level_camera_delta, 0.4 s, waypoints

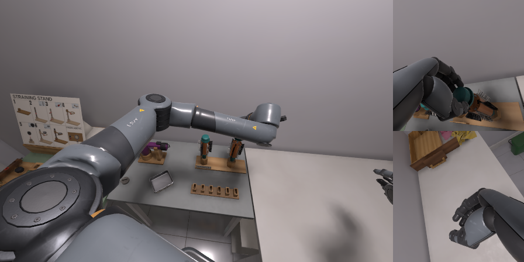R 589 414 213, 8 54 84, 69 58 -43, 17, tips 17 30 124, 25 64 124, 6 63 124, -13 40 66. L 206 480 460, 0 100 0, 37 0 -93, 28, tips 17 -25 123, 26 -70 124, 6 -70 125, -13 -42 57. Base. Camera 755, 0 70 71, 100 0 0

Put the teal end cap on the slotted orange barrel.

R500500500500500500501t501500500i500500500m500500500r500500500 L500510499500500500485t501483496i499508498m500509497r500501500 B500500500
